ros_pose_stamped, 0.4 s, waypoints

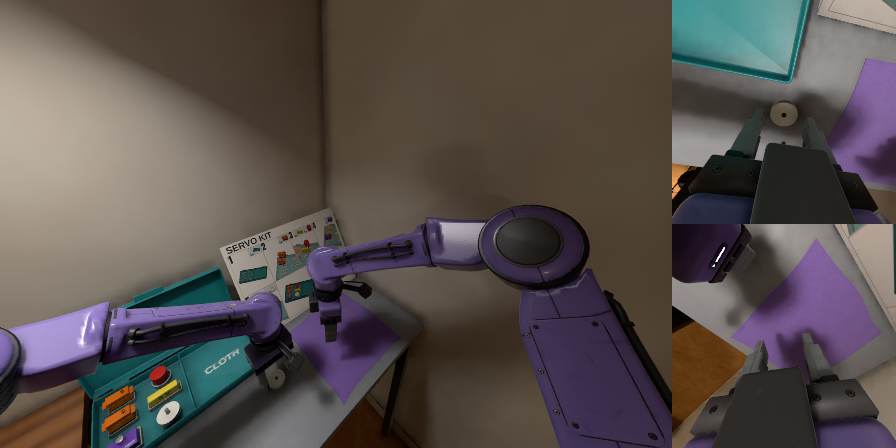R 520 -100 912, 1 -1 -100, 100 -10 1, 51. L 483 47 838, 0 0 -100, 48 -87 0, 56. Base. Camera 138 -22 1426, 85 -21 -47, -24 -97 0
right_pose: {position: {x: 0.5202, y: -0.1001, z: 0.9118}, orientation: {x: 0.741, y: 0.671, z: 0.000, w: 0.005}}
right_gripper: {position: 0.0506}
left_pose: {position: {x: 0.4826, y: 0.0472, z: 0.8382}, orientation: {x: -0.968, y: -0.250, z: 0.002, w: 0.001}}
left_gripper: {position: 0.0562}
base: {forward: 0.0000, left: 0.0000, turn_left: 0.000}

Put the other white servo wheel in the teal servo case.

right_pose: {position: {x: 0.5204, y: -0.1009, z: 0.9114}, orientation: {x: 0.741, y: 0.671, z: 0.000, w: 0.005}}
left_pose: {position: {x: 0.4826, y: 0.0472, z: 0.8142}, orientation: {x: -0.968, y: -0.250, z: 0.002, w: 0.000}}
base: {forward: 0.0000, left: 0.0000, turn_left: -0.001}
